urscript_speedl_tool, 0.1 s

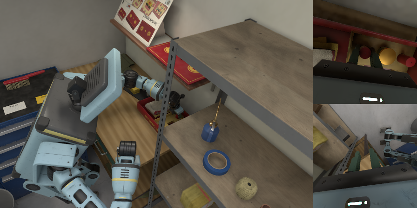R -53 1031 582, 0 100 0, -99 0 -17, 26. L 250 1138 1114, 31 93 20, 57 -1 -82, 28. Base. Camera 1182, 6 68 73, 100 -9 0

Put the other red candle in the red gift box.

speedl(in_tool([0.000, 0.000, 0.000, 0.00, 0.00, 0.00]), a=5) # right
rq_move(195) # right
speedl(in_tool([0.000, 0.000, 0.000, 0.00, 0.00, 0.00]), a=5) # left
rq_move(154) # left
set_base([0.000, 0.000, 0.00])
